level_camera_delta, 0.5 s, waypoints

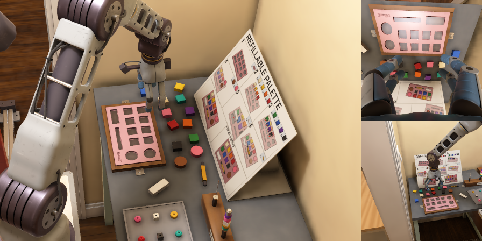R -6 1265 1240, 0 100 1, -26 -1 97, 78, tips 18 -47 147, 18 47 147, -18 47 147, -18 -47 147. Base. Camera 1401, 5 74 67, 100 -6 0

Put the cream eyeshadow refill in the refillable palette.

R507510523496497509480t500512500i500488500m500488500r500512500 B500500500
